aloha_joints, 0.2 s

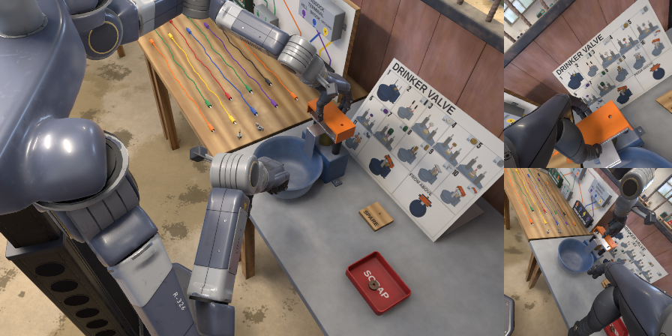R joints 59 50 -95 128 42 -75 20, 362 -70 233, 0 0 -100, 72 70 0, 96, tips 16 -12 123, 24 105 124, 6 106 126, -10 40 66, -21 40 59. L joints 32 79 -97 80 45 -66 75, 618 150 216, 1 -3 -100, -97 -24 -1, 53, tips 15 -11 124, 24 -79 125, 7 -79 125, -10 -42 56, -22 -41 51. Torso joints 719. Base. Camera 215 -581 978, 15 61 -78, 97 -25 -1
[0.553, 1.382, -1.696, 1.393, 0.780, -1.145, 1.305, 0.55, 0.015, -0.011, 0.124, 0.024, -0.079, 0.125, 0.007, -0.079, 0.125, -0.010, -0.042, 0.056, -0.022, -0.041, 0.051, 1.028, 0.876, -1.662, 2.230, 0.732, -1.305, 0.345, 1.00, 0.016, -0.012, 0.123, 0.024, 0.105, 0.124, 0.006, 0.106, 0.126, -0.010, 0.040, 0.066, -0.021, 0.040, 0.059, 0.719, 0.000, 0.000, 0.000]

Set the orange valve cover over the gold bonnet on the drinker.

[0.554, 1.378, -1.697, 1.395, 0.775, -1.145, 1.308, 0.39, 0.016, -0.034, 0.121, 0.023, -0.068, 0.124, 0.006, -0.066, 0.122, -0.011, -0.042, 0.056, -0.021, -0.041, 0.051, 1.027, 0.876, -1.662, 2.230, 0.732, -1.305, 0.345, 1.00, 0.015, -0.012, 0.124, 0.024, 0.105, 0.124, 0.006, 0.106, 0.126, -0.010, 0.040, 0.065, -0.021, 0.040, 0.059, 0.719, 0.000, 0.000, 0.000]
